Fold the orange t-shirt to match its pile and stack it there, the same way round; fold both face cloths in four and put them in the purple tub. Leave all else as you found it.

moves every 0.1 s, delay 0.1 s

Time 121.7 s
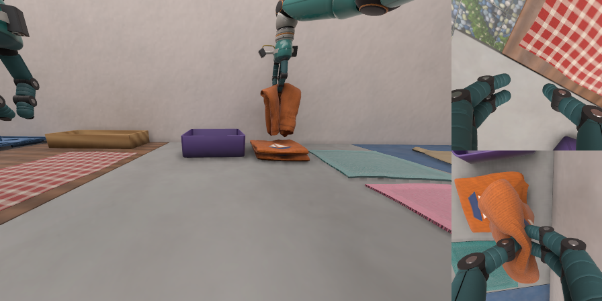C514 R541481403500600510502490600000t500489645i512505647m488506645e563448331 L415500306500600499457501590039t500529646i512472646m488472646e380451241 E473514

hold
hold
hold
hold
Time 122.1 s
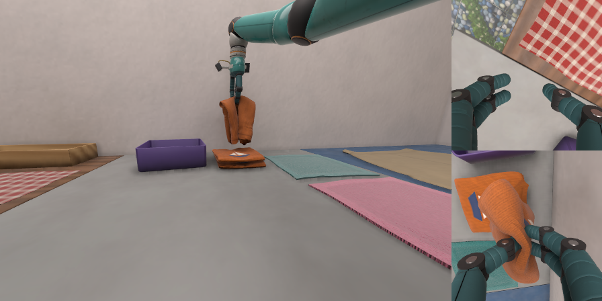C511 R510481408499600510484490598000t500489645i512505647m488506645e544449340 L403501290500600499442501581039t500529646i512472646m488472646e380452221 E463512

hold
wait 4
R495500504502502501500
R490500507504503501500
R489500507505503501500
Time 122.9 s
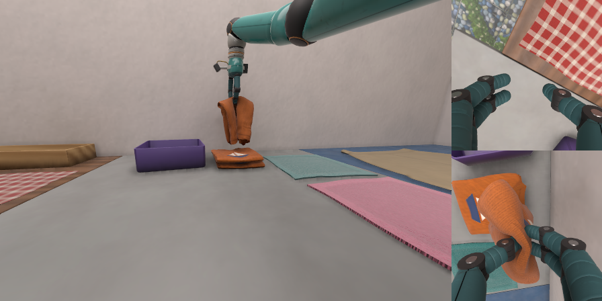C511 R508482409498599512486488598000t500489645i512505647m488506645e543449340 L402501290500600499441500581039t500529646i512472646m488472646e380452220 E463511

R490501505506503502500
R493501504506504502500
R497502502504504501500
R499503500502502501500
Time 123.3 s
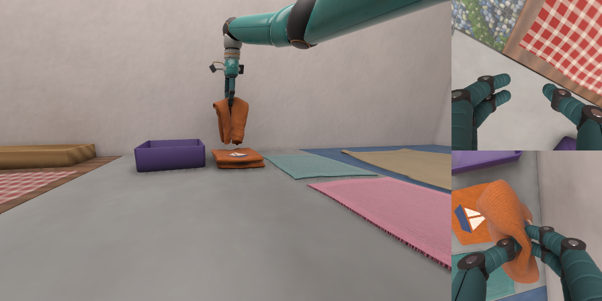C511 R504482411497598520491479597000t500489644i512505647m488506645e544450340 L402501290500600499441501581039t500529646i512472646m488472646e380452220 E463511

R500505498
R500508496499500500500e507500500
R501510495e509502501
R501510495499500500500
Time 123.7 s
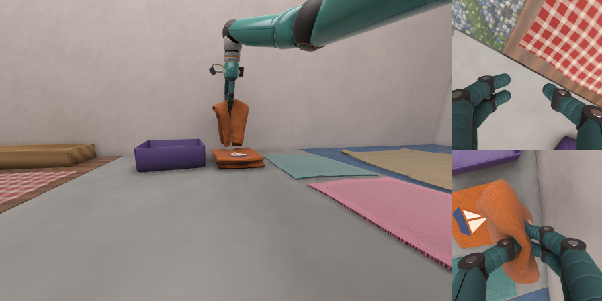C511 R504485410497598521492479597000t500489644i512505647m488506645e548451341 L402501290500600499441501581039t500529646i512472646m488472646e380452220 E463511

R502511494
R502511494
R501511493499500500500
R502511491
